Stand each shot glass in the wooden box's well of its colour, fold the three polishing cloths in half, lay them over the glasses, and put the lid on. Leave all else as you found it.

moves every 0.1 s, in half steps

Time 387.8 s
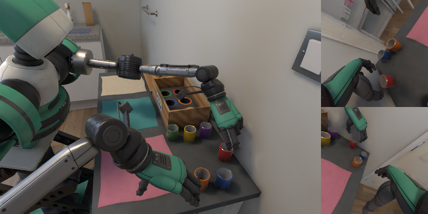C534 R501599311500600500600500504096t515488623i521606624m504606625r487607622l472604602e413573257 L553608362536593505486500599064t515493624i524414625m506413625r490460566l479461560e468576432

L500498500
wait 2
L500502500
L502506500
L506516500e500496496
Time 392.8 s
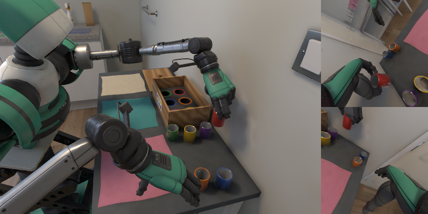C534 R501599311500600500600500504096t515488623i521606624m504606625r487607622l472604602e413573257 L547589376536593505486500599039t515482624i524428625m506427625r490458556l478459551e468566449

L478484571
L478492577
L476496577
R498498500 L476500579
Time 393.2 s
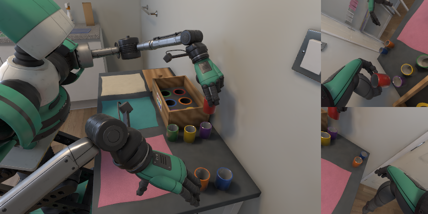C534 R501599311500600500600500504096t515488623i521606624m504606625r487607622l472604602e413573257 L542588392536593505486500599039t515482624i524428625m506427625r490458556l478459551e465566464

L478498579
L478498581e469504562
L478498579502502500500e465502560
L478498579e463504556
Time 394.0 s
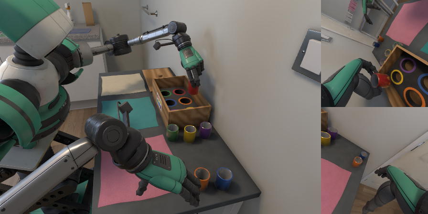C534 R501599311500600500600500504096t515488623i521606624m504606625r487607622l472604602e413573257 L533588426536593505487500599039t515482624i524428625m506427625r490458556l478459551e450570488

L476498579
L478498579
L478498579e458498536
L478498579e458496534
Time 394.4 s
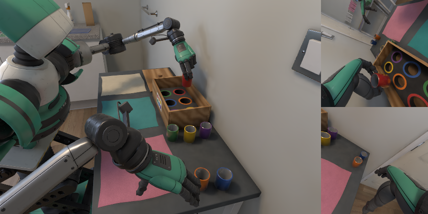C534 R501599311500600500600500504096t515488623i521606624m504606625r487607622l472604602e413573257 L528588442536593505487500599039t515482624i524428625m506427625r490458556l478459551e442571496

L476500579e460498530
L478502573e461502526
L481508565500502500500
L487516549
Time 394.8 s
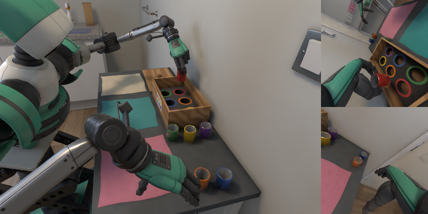C534 R501599311500600500600500504096t515488623i521606624m504606625r487607622l472604602e413573257 L524589456536593504488500599039t515482624i524428625m506427625r490458556l478459551e433571502

L492522536
L497528524
L499532516
L499540510
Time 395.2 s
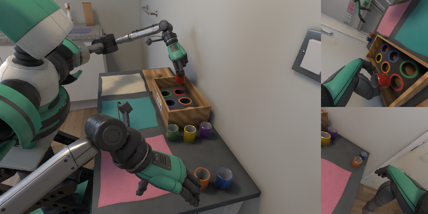C534 R501599311500600500600500504096t515488623i521606624m504606625r487607622l472604602e413573257 L523595462536593504488500599039t515482624i524428625m506427625r490458556l478459551e430573504

L500542508
L502544506
L502540506
L502532504
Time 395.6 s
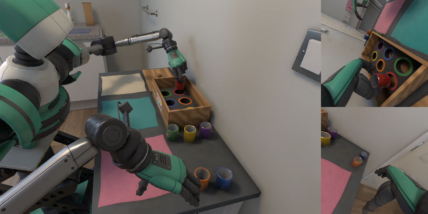C534 R501599311500600500600500504096t515488623i521606624m504606625r487607622l472604602e413573257 L524604463536593504488500599039t515482624i524428625m506427625r490458556l478459551e428576505

L500520502
L500508500
hold
hold
L500500498
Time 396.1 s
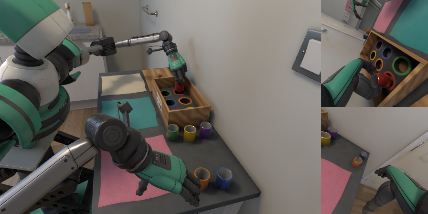C534 R501599311500600500600500504096t515488623i521606624m504606625r487607622l472604602e413573257 L524606463536593504488500599039t515482624i524428625m506427625r490458556l478459551e428576505

L500504498
L500510498
L500514500
L500516500
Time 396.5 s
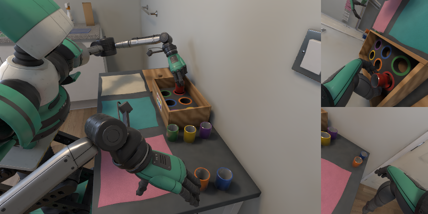C534 R501599311500600500600500504096t515488623i521606624m504606625r487607622l472604602e413573257 L524609463536593504488500599039t515482624i524428625m506427625r490458556l478459551e428577505

L500518500
L498518500
L498520500
L500520500
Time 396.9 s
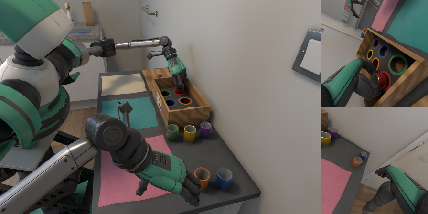C534 R501599311500600500600500504096t515488623i521606624m504606625r487607622l472604602e413573257 L524613463536593504488500599039t515482624i524428625m506427625r490458556l478459551e427578505

L500518500
L500516500e498496502
L500516500
L500510500
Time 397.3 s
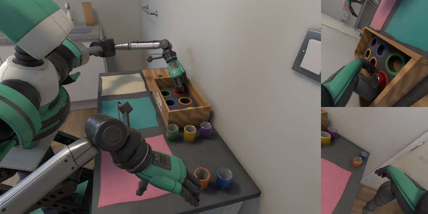C534 R501599311500600500600500504096t515488623i521606624m504606625r487607622l472604602e413573257 L524617463536593504488500599039t515482624i524428625m506427625r490458556l478459551e427578505

L498506500
L498502500
hold
hold
Lt501486498i499507499m500506499r500499500
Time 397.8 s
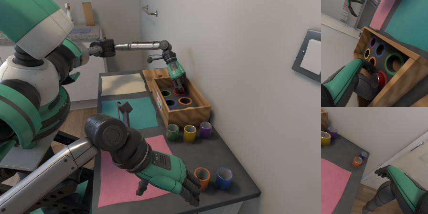C534 R501599311500600500600500504096t515488623i521606624m504606625r487607622l472604602e413573257 L524618463536593504488500599039t515482624i524428625m506427625r490458556l478459551e427578505

Lt500495500i500502500m500502500
Lt500501500i500499500m500499500r500501500
Lt500501500i500499500r500501500
Lt500502500i500498500m500498500
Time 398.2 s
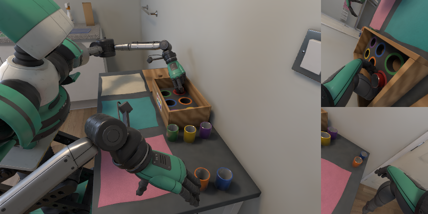C534 R501599311500600500600500504096t515488623i521606624m504606625r487607622l472604602e413573257 L524618463536593504488500599043t515484625i524426626m506426626r490458556l478459551e427578505

Lt500502500i500498500m500498500
Lt500505500i500494500m500494500r500500501l500501501
Li500493500m500493500r500502503l501502503
L500500500r500501506l501502505
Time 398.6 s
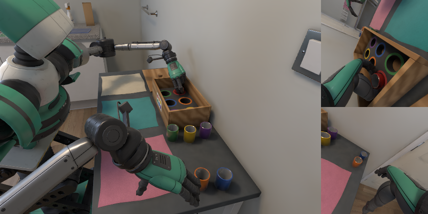C534 R501599311500600500600500504096t515488623i521606624m504606625r487607622l472604602e413573257 L524617463536593504488500599053t515488625i524420626m506419626r490459558l478460553e427578505

Lt500501500r500501504
Lr500500503
Lr500500502l500500502
Lr500500502
Lr500500502l500500502
Lr500500502
L500498500i500498500m500499500r500500502l501500502
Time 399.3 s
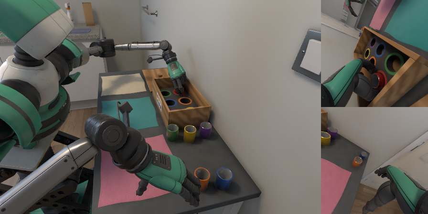C534 R501599311500600500600500504096t515488623i521606624m504606625r487607622l472604602e413573257 L524618463536593504488500599055t515489625i524419626m506418626r490460564l478461558e427578505

L500492500r500500502
L500484498i500499500
L500472498
L500462496
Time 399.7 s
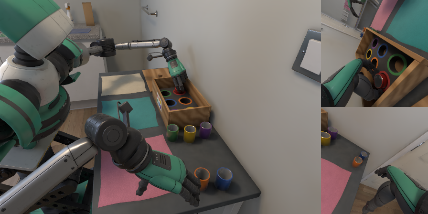C534 R501599311500600500600500504096t515488623i521606624m504606625r487607622l472604602e413573257 L524613463536593504488500599057t515489625i524417626m506417626r490460566l479461559e427578505

L498454494
L499450490
L497442484
L495436478500498500500
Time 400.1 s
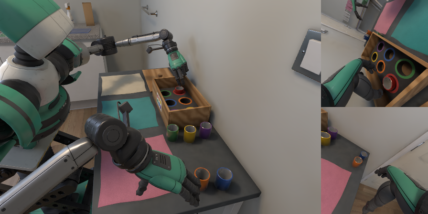C534 R501599311500600500600500504096t515488623i521606624m504606625r487607622l472604602e413573257 L524602460536593504488500599057t515489625i524417626m506417626r490460566l479461559e429576505

L494440466500496502500
L492452454500492504500
L489472437498488504500
L488488429498482504500e510490495
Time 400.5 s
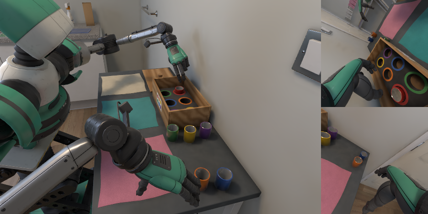C534 R501599311500600500600500504096t515488623i521606624m504606625r487607622l472604602e413573257 L522594450533594506481500598057t515489625i524417626m506417626r490460566l479461559e432573503

L488496423496480504500e512490493
L486498419496480506500
L486500419496480506500
L488502419498480506500
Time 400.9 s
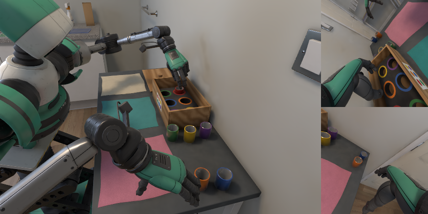C534 R501599311500600500600500504096t515488623i521606624m504606625r487607622l472604602e413573257 L519594433528596509466501594057t515489625i524417626m506417626r490460566l479461559e436572501

L488500419498480506500
L486500419496480506500
L486500419496478504500e533488474
L486500419496478504500
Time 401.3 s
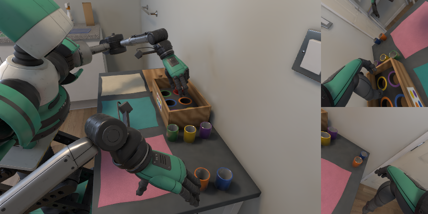C534 R501599311500600500600500504096t515488623i521606624m504606625r487607622l472604602e413573257 L516595416523597511452501588057t515489625i524417626m506417626r490460566l479461559e443571496

L486500419496480506500
L486502419496480506500
L488500419498480506500
L486500421498480506500
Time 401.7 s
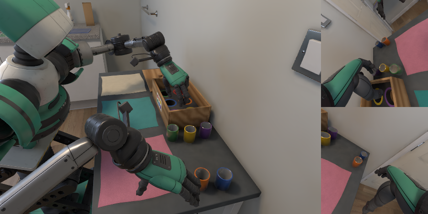C534 R501599311500600500600500504096t515488623i521606624m504606625r487607622l472604602e413573257 L513595399517598512440500580057t515489625i524417626m506417626r490460566l479461559e452569487

L488504429498482506500e536488454
L489510441498484504500e528490461
L494518460498490502500
L495524474498494500500
